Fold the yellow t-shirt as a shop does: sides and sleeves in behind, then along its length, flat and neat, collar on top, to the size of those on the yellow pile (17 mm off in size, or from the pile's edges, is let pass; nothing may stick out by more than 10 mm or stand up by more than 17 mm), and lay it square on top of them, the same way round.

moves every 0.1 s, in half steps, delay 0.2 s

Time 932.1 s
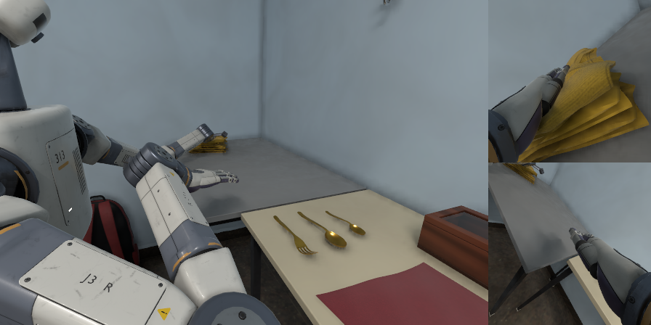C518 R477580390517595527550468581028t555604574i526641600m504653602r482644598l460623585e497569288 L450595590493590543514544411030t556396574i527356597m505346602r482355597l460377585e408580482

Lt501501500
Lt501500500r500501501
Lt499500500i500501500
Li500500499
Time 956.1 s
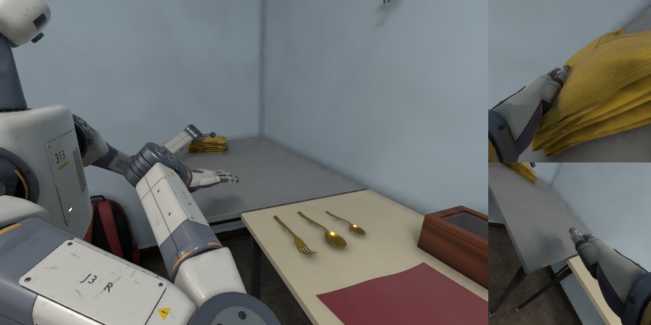C518 R477580390517595527550468581028t555604574i526641600m504653602r482644598l460623585e497569288 L435596588493590543516544411029t556396574i527356597m504346602r483355597l461377585e396587480

Lr500501501
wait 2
L500504500r499501501
L500506500
hold
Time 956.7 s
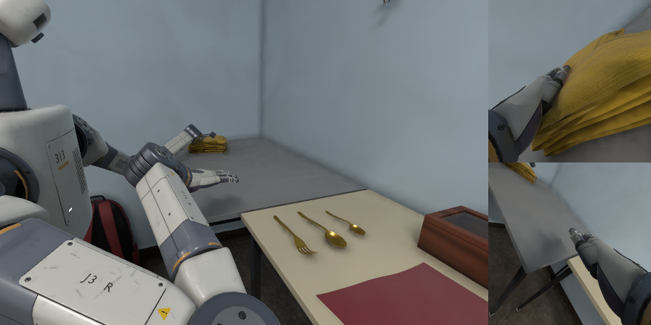C518 R477580390517595527550468581028t555604574i526641600m504653602r482644598l460623585e497569288 L435596588493590543516544411029t556396574i527356597m504346602r483355597l461377585e396587480

L502506501r500501501
Li501501501
hold
hold
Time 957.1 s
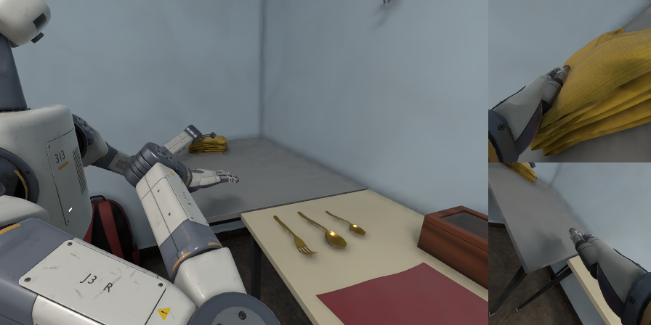C518 R477580390517595527550468581028t555604574i526641600m504653602r482644598l460623585e497569288 L435596588493590543516544412029t555396574i527356596m504346602r482355597l461377585e396588480

L500506500i500501501
hold
L501504498500498500500
L500504497r501502501
L500504497499498502500
L500504497499498502500
L500504497498496499500r500500501
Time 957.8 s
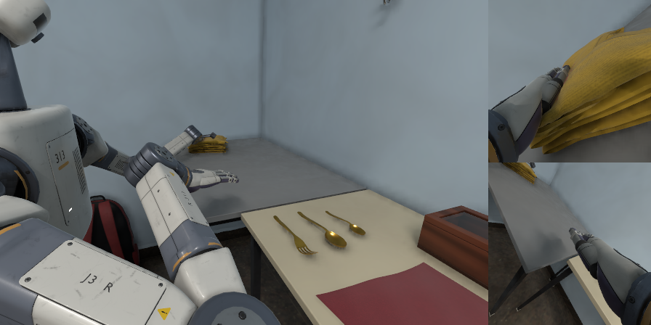C518 R477580390517595527550468581028t555604574i526641600m504653602r482644598l460623585e497569288 L435596587492590543517544412029t555396574i527356596m504346602r483356598l461377585e396588479

hold
L501504498500498500500
Li499501502
L501504498m500501501
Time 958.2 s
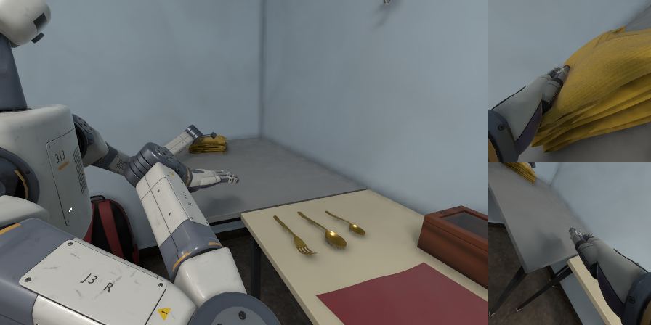C518 R477580390517595527550468581028t555604574i526641600m504653602r482644598l460623585e497569288 L435596587491590543519544412029t555396574i527356596m505346602r483356598l461377585e397588479

Lt500501500
Li499501501r499500500
Li499500499
hold
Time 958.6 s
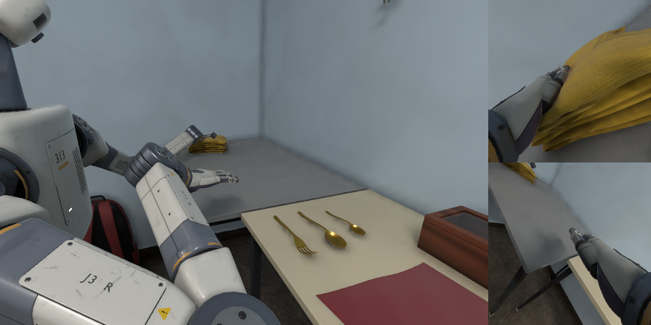C518 R477579390517595527550468581028t555604574i526641600m504653602r482644598l460623585e497569288 L435596587491590543519544412029t555396574i527356597m505347602r483356598l461377585e397588479

Lt500500501i499502501m499501500
Lt499499501
Lr500500499
Lt501500500i500501501
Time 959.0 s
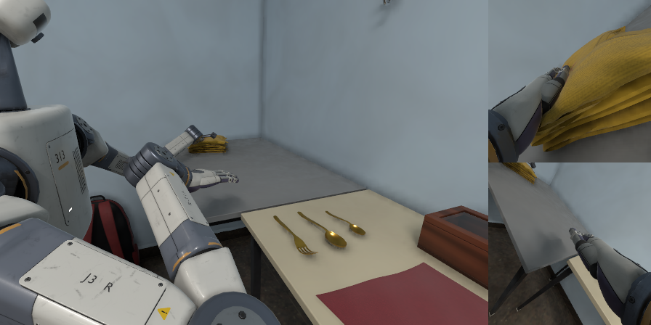C518 R477579390517595527550468581028t555604574i526641600m504653602r482644598l460623585e497569288 L435596587491590543519544412029t555396575i526357597m504347602r482356598l461377585e397588479

Lm500500502
Lt502501500m500501502
Lt502501500m500501502
Lt501500500i501501502m500501501
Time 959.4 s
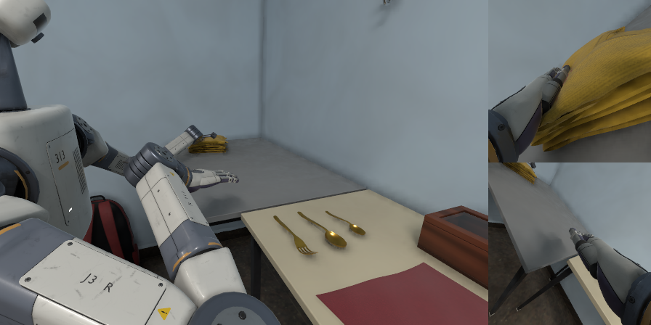C518 R477580390517595527550468581028t555604574i526641600m504653602r482644598l460623585e497569288 L435596587491590543519544412029t556396575i526357597m504346602r482355597l461377585e397588479

hold
Li501501502
Lt499500500
Lt498499500i500500501
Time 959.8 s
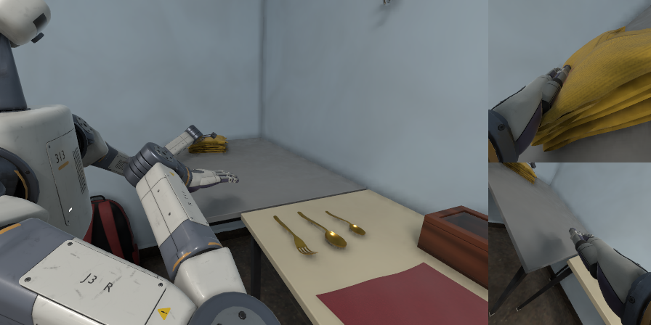C518 R477580390517595527550468581028t555604574i526641600m504653602r482644598l460623585e497569288 L435596587491590543519544412030t557397574i527357597m504347602r482355597l461377585e397588479

Lt499500500
hold
L500504500m499500500
hold
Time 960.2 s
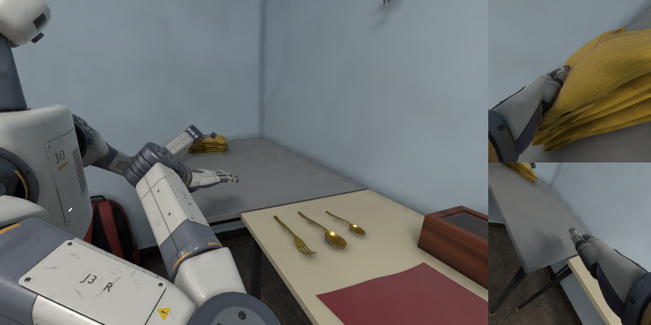C518 R477579390517595527550468581028t555604574i526641600m504653602r482644598l460623585e497569288 L435596587491590543519544412029t555396574i527356597m504347602r482355597l461377585e397588479

Li500501500
Lm500501500
Lt501500500i501500499
hold
hold
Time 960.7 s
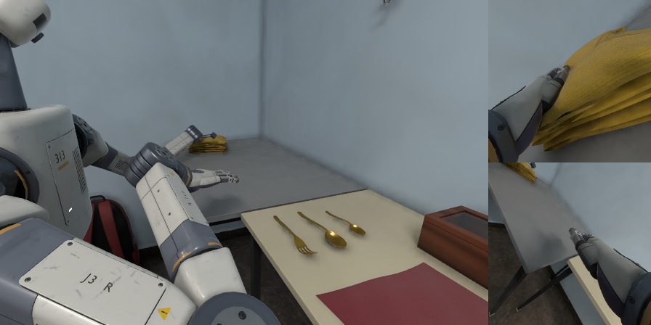C518 R477579390517595527550468581028t555604574i526641600m504653602r482644598l460623585e497569288 L435596587491590543519544412029t555396574i527356596m504347602r482355597l461377585e397588479

Li500501501
Lm500500501
hold
Li500501501
hold
Lt499500501
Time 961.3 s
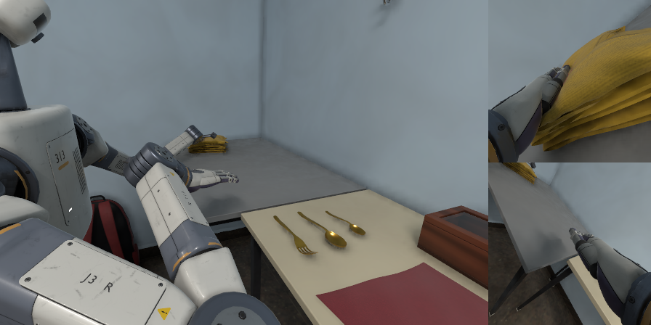C518 R477580390517595527550468581028t555604574i526641600m504653602r482644598l460623585e497569288 L435596587491590543519544412030t556396574i527356596m504346601r482355597l461377585e397588479

Li499501502
Lt500500501
hold
Lt499500500
Lt498500500i500501501
Lt499500500m500501501
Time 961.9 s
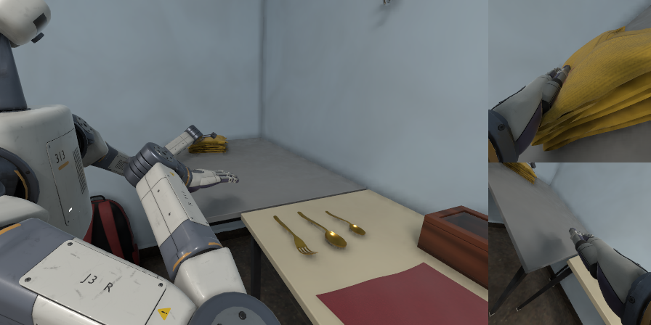C518 R477580390517595527550468581028t555604574i526641600m504653602r482644598l460623585e497569288 L435596587491590543519544412030t556396575i527357597m504346602r482355597l461377585e397588479

Lt501500500
hold
hold
hold
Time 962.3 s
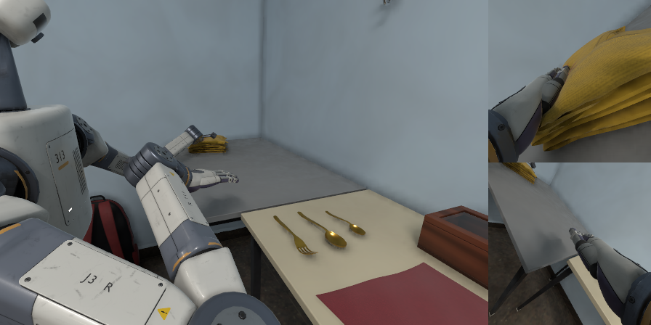C518 R477579390517595527550468581028t555604574i526641600m504653602r482644598l460623585e497569288 L435596587491590543519544412029t555396575i527357597m504347602r482355597l461377585e397588479

Lt501501500
hold
hold
Lt501500500
hold
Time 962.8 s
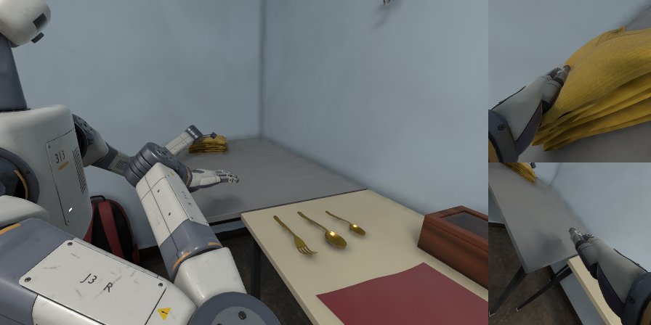C518 R477579390517595527550468581028t555604574i526641600m504653602r482644598l460623585e497569288 L435596587491590543519544412030t556397574i527357597m504347602r482355597l461377585e397588479

hold
Lt499500500
hold
hold
hold
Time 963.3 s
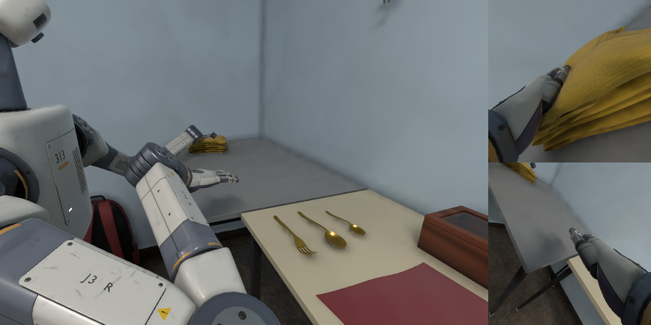C518 R477579390517595527550468581028t555604574i526641600m504653602r482644598l460623585e497569288 L435596587491590543519544412029t556396574i527357597m504347602r482355597l461377585e397588479

Lm499500500
hold
L500500500
L500494500
L500488500i500500501
L500482500
L500476500i500500499m501500500
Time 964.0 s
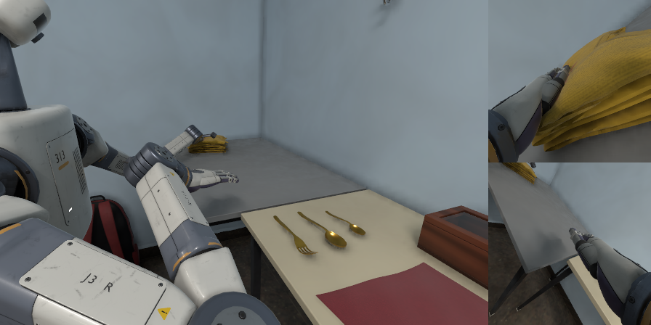C518 R477580390517595527550468581028t555604574i526641600m504653602r482644598l460623585e497569288 L435595587491590543519544412029t556396574i527357597m504347602r482355597l461377585e397588479

L500472500497500500500i500499499
L500468500496500499500i500500499
L500464500494500498500
L501464498491500498500
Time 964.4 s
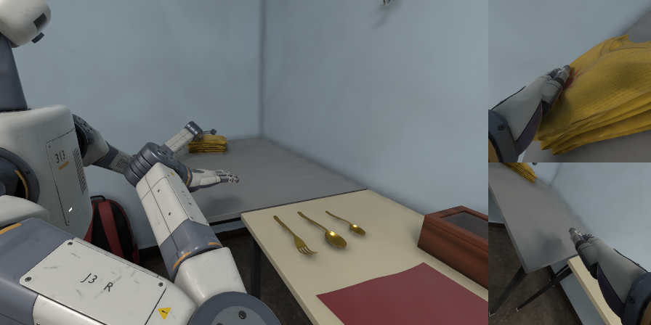C518 R477580390517595527550468581028t555604574i526641600m504653602r482644598l460623585e497569288 L435590586491590542519543411030t556396574i527356596m504347602r482355597l461377585e398585481

L501464498491500498500
L500468500491500498500
L499470502491500498500
L496472502491502498500
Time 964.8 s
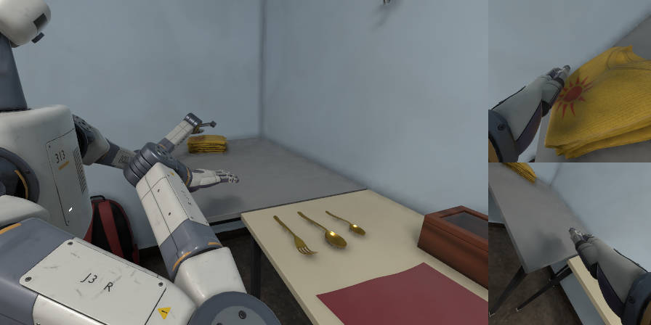C518 R477580390517595527550468581028t555604574i526641600m504653602r482644598l460623585e497569288 L435583586492593536519537409029t556396574i527357597m505347602r482355597l461377585e401581483

L496472502491504498500
L494472501490504497500
L493470502490504497500
L492472504488506499500
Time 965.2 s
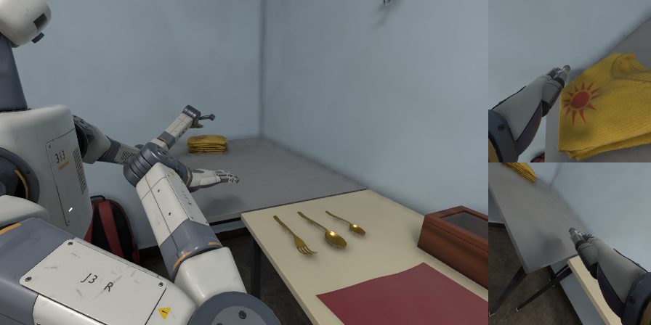C518 R477580390517595527550468581028t555604574i526641600m504653602r482644598l460623585e497569288 L435577586494595530518530406029t556396574i527357597m505347602r482355597l461377585e403575486

L494472505488506499500
L492472507487506498500
L490472507487508498500
L490472507487508498500
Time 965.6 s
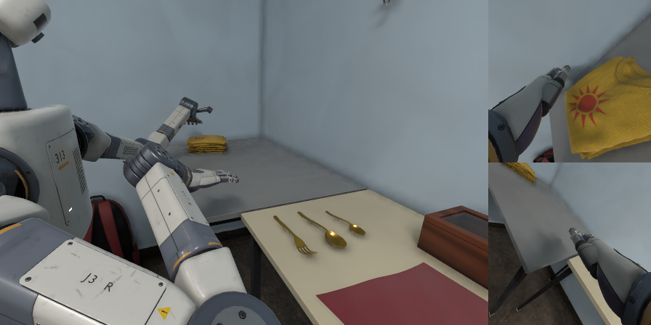C518 R477580390517595527550468581028t555604574i526641600m504653602r482644598l460623585e497569288 L433571587496597523515523404029t556396574i527357597m505347602r482355597l461377585e404570488

L490474507486508499500
L492484504
L496494502
L499500502500500500500
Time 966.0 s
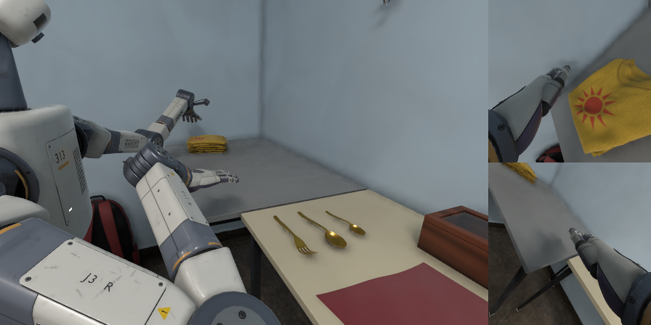C518 R477580390517595527550468581028t555604574i526641600m504653602r482644598l460623585e497569288 L431566588499599512510513401029t556396574i527357597m505347602r482355597l461377585e405560491

hold
L503500500
L521508498506500499500
L543518500510498500500
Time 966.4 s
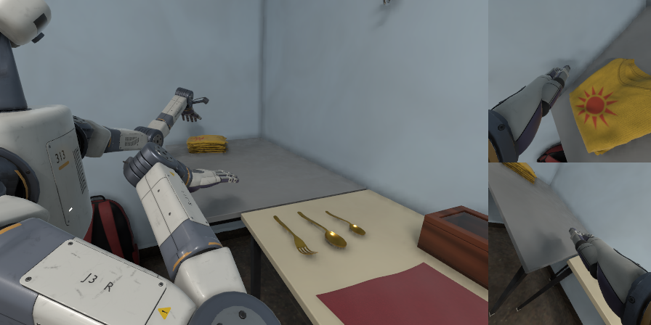C518 R477580390517595527550468581028t555604574i526641600m504653602r482644598l460623585e497569288 L431565588499599511509511401029t556396574i527357597m505347602r482355597l461377585e405559491

L554524501512498501500
L553522500513496502500
L548522499512496501500
L544522501512498501500
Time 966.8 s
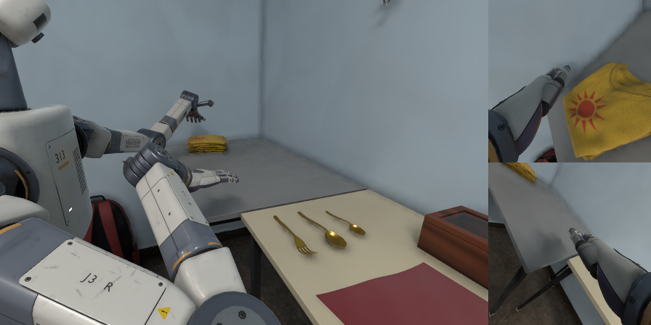C518 R477580390517595527550468581028t555604574i526641600m504653602r482644598l460623585e497569288 L440568588498598518510518402029t556396574i527357597m505347602r482355597l461377585e409562489

L542524501512498501500
L537524501512498501500
L533522500510498500500
L529522502509498502500
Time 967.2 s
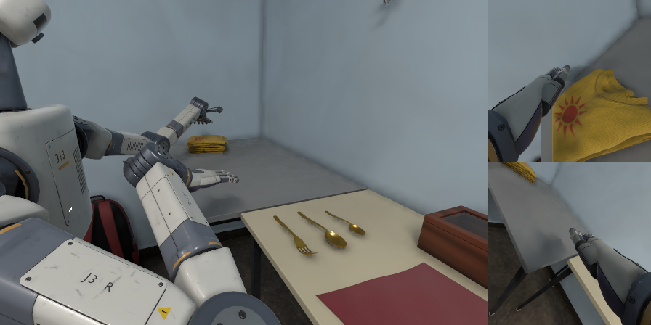C518 R477580390517595527550468581028t555604574i526641600m504653602r482644598l460623585e497569288 L448572589497597526512526404029t556396574i527357597m505347602r482355597l461377585e412564487

L523524503509498502500
L519524502507500500500
L512524501507500500500
L506522502509500502500
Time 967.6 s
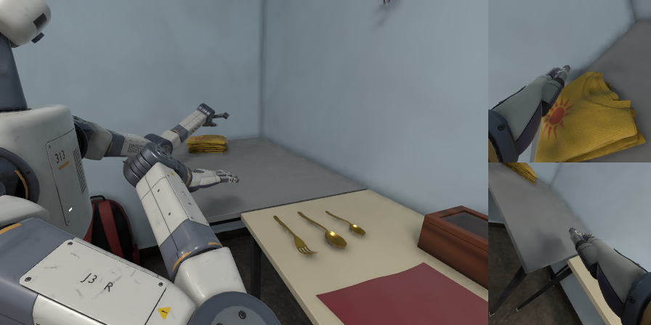C518 R477580390517595527550468581028t555604574i526641600m504653602r482644598l460623585e497569288 L454577589495595532513533406029t556396574i527357597m505347602r482355597l461377585e415567485

L503524502507500500500
L503526502507500500500
L500526503507500500500
L499526502507500500500
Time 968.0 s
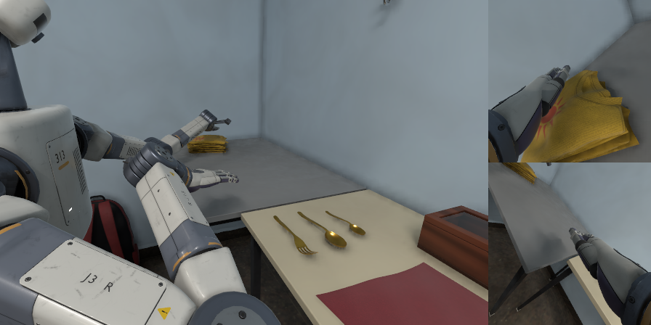C518 R477580390517595527550468581028t555604574i526641600m504653602r482644598l460623585e497569288 L456583590495592538513538409029t556396574i527357597m505347602r482355597l461377585e414571484

L499524502
L499522502503500500500
L499518502
L499516502502500501500
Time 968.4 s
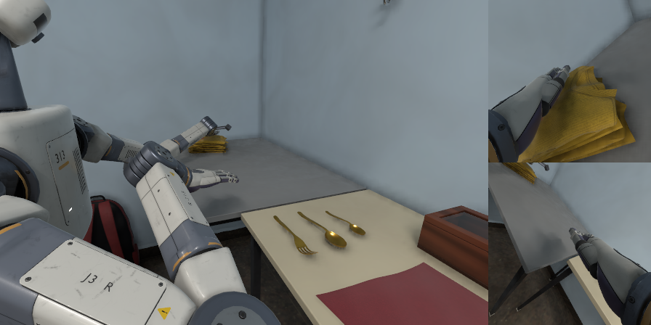C518 R477580390517595527550468581028t555604574i526641600m504653602r482644598l460623585e497569288 L456588591495591542513542410029t556396574i527357597m505347602r482355597l461377585e413574483

L500514500
L500516500
L500514500
L500514500
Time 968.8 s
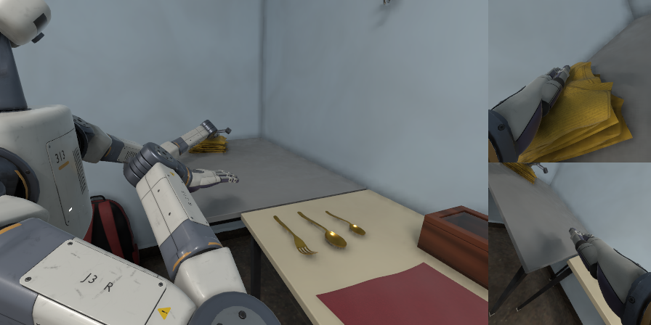C518 R477580390517595527550468581028t555604574i526641600m504653602r482644598l460623585e497569288 L456592591494590543512543411029t556396574i527357597m505347602r482355597l461377585e412576482

L500512500
L500512500
L500512500
L500510500
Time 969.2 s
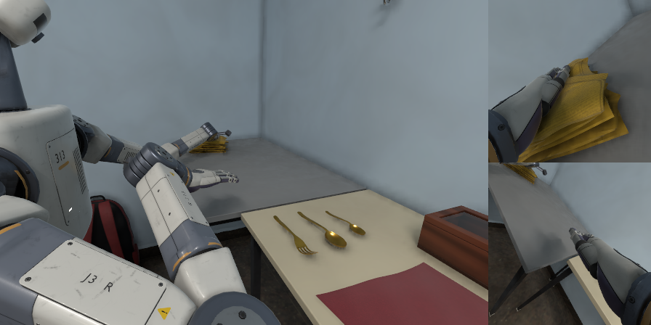C518 R477580390517595527550468581028t555604574i526641600m504653602r482644598l460623585e497569288 L456594591494590543512543411029t556396574i527357597m505347602r482355597l461377585e412576482

L500508500t500499500
L500508500r500500501
hold
Li500500501
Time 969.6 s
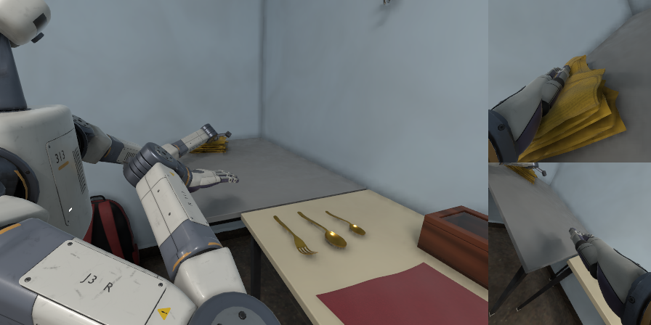C518 R477579390517595527550468581028t555604574i526641600m504653602r482644598l460623585e497569288 L456596591494590543512543411030t556396574i527357596m505347602r482355597l461377585e412577482

L500504503500498500500
hold
hold
Lt499500501i500501501
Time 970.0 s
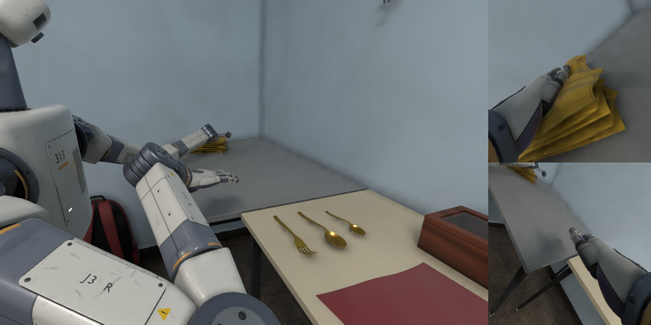C518 R477580390517595527550468581028t555604574i526641600m504653602r482644598l460623585e497569288 L456596591494590543513544411030t556396574i527356596m505346602r482355597l461377585e412576482

L498504503500498500500
L498504503500496500500r501501501
L498504503t501500500
L498504503500496500500
hold
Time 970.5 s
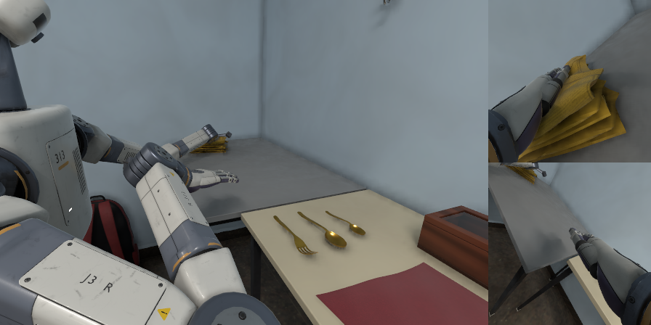C518 R477580390517595527550468581028t555604574i526641600m504653602r482644598l460623585e497569288 L456596591493590544514544411030t556396575i527356597m505346602r482355597l461377585e413576482

L498504503497496500500t499500500r499500500
Lt498499500i499501501
L498504503
L496506502500498500500t499499500
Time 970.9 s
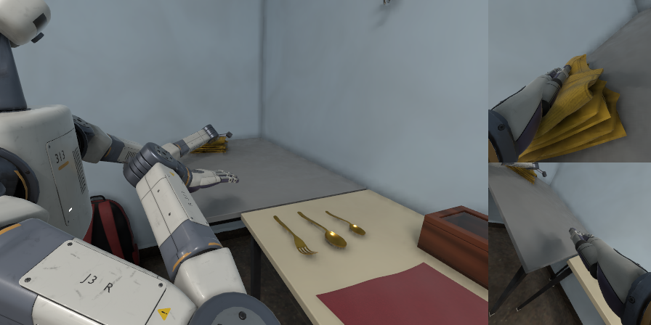C518 R477580390517595527550468581028t555604574i526641600m504653602r482644598l460623585e497569288 L455596592492590543516544412030t557397574i527356597m505346602r483355598l461377585e414575482

Lt499500500i500501500
L499504502
Lt498499500r499500500
hold
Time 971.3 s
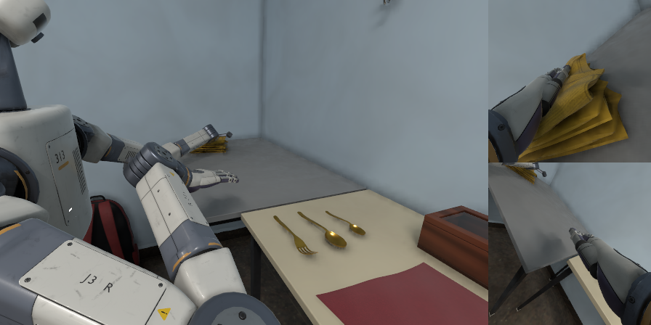C518 R477580390517595527550468581028t555604574i526641600m504653602r482644598l460623585e497569288 L455596592491590543517544412030t557397574i527357597m505346602r483355597l461377585e414575482

hold
Lt497500500
Li499500501
Lt500501500
hold
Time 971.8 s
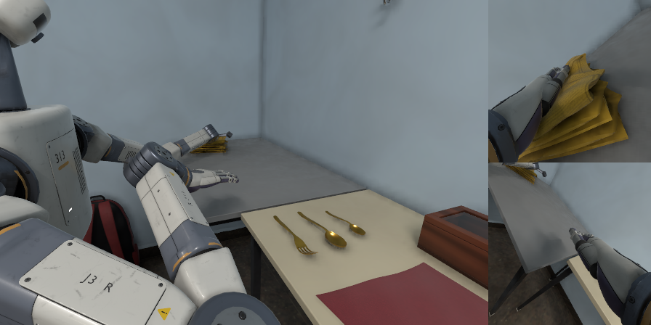C518 R477580390517595527550468581028t555604574i526641600m504653602r482644598l460623585e497569288 L455596592491590543517544412028t554395574i527357597m505346602r482355597l461377585e414574482

Lt501501500
Lt502501500
Li500500501
Lt502500501r499501501
hold
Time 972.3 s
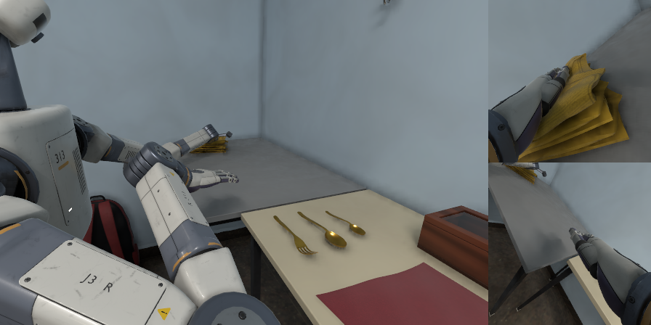C518 R477579390517595527550468581028t555604574i526641600m504653602r482644598l460623585e497569288 L455596592492590543517544412030t554396574i526356597m505346602r482355597l461377585e414574482

Li501500500
Li500501500
hold
Li500501500
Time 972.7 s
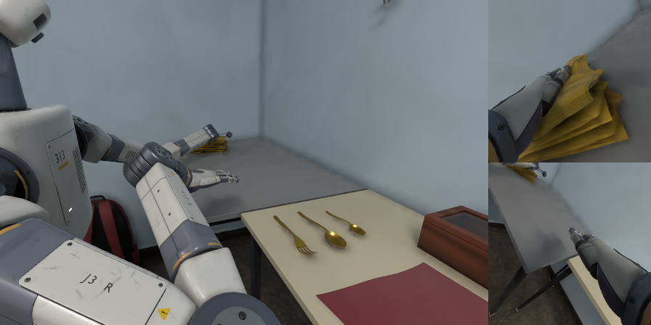C518 R477580390517595527550468581028t555604574i526641600m504653602r482644598l460623585e497569288 L455596592492590543517544412030t556396575i527356597m505346602r482355598l461377585e414574482

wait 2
Li501500501
Lr499500500
Lt500500499
Lr500499500
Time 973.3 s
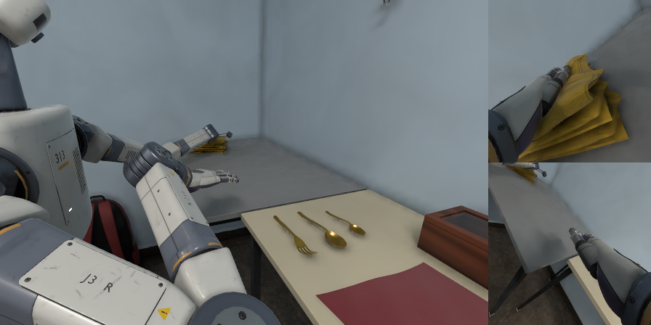C518 R477580390517595527550468581028t555604574i526641600m504653602r482644598l460623585e497569288 L455596592491590543517544412030t556396575i527356596m505346602r482355598l461377585e414574482

Li500501501
hold
hold
hold
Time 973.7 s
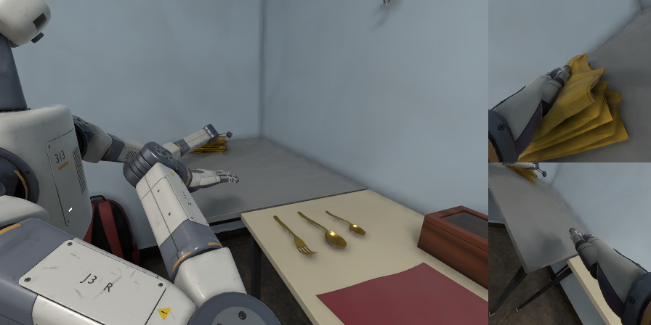C518 R477579390517595527550468581028t555604574i526641600m504653602r482644598l460623585e497569288 L455596592491590543517544412029t555396574i527356597m505346602r482354597l461377585e414574482

Lr500501501
Lt500500501
Lr500501500
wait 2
Li499501500
hold
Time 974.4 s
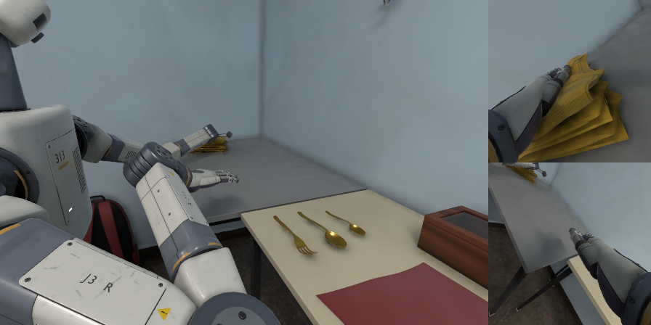C518 R477580390517595527550468581028t555604574i526641600m504653602r482644598l460623585e497569288 L455596592492590543517544412029t556396574i527357597m505346602r482355597l461377585e414574482

Lr501500501
hold
hold
Li500500501r500501501
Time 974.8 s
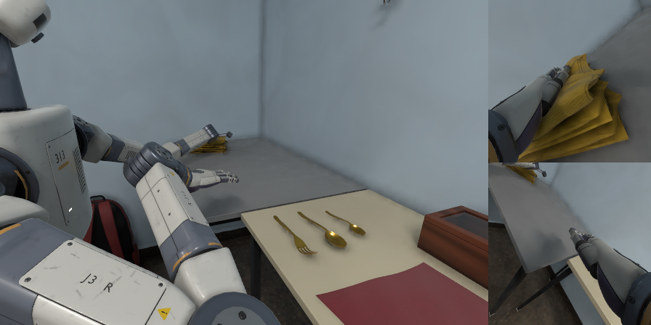C518 R477580390517595527550468581028t555604574i526641600m504653602r482644598l460623585e497569288 L455596592491590543517544412029t556396575i526357597m505346602r482355597l461377585e414574482

hold
hold
hold
hold
